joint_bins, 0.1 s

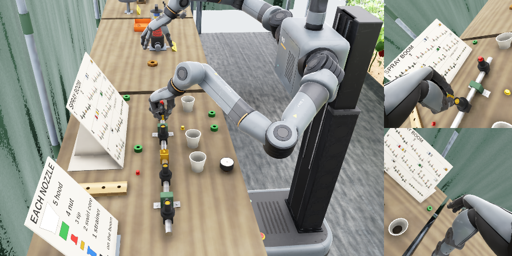R joints 64 85 -50 92 -96 65 -161, 615 -290 1087, 0 -2 -100, 99 10 0, 96, tips 17 -13 122, 29 106 123, 6 107 125, -18 107 121. L joints 42 52 -34 114 53 -77 30, 607 141 996, -1 0 -100, -90 43 1, 3, tips 17 -36 123, 24 -56 125, 6 -54 124, -14 -43 57. Torso joints 641. Base. Camera 623 1250 1716, -9 -81 -57, -100 9 2

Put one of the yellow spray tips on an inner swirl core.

128 128 128 128 128 128 128 255 128 128 128 128 128 128 128 128 128 128 128 128 128 128 128 128 128 128 128 0 128 130 128 128 127 128 128 127 129 128 128 128 128 128 128 128
